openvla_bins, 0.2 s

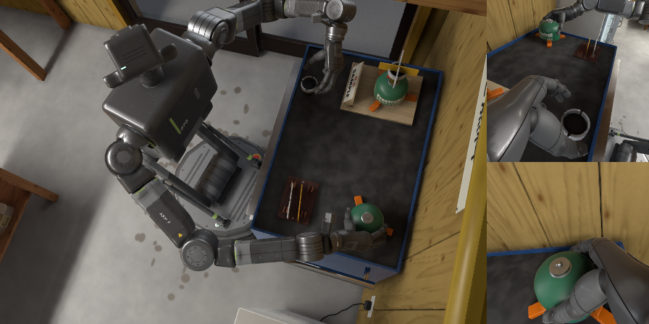R 363 172 1349, 46 -45 77, 87 41 -28, 93, tips 20 -9 123, 22 99 125, 4 99 125, -13 98 121, -27 93 108. L 225 -269 1470, -50 50 71, -39 -86 33, 79, tips 15 0 125, 23 -94 126, 6 -94 125, -10 -40 66, -21 -39 60. Base. Camera 1424, -13 -31 -94

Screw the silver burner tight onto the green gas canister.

128 128 128 128 128 128 208 128 128 128 128 128 128 128 128 128 128 128 128 128 128 128 126 133 138 128 128 128 178 128 123 128 128 134 128 128 135 128 128 128 128 128 128 128 128 128 128
